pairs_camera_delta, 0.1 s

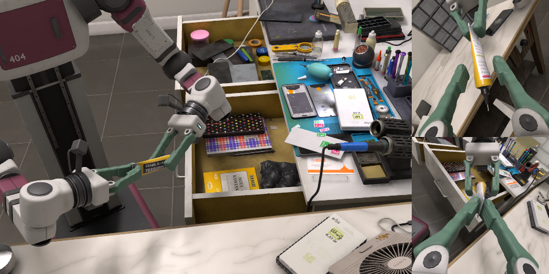R -155 74 954, 70 -21 68, 71 31 -64, 3. L -95 55 1006, -48 78 -39, -68 -6 73, 42. Camera 963, -7 -74 -67

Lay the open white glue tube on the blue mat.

R: position x=+0 y=+0 z=+0 rotation rx=+16.9 ry=-5.2 rz=+15.9 grip=-3 | L: position x=+11 y=-4 z=+9 rotation rx=-1.6 ry=+0.5 rz=+1.1 grip=-24
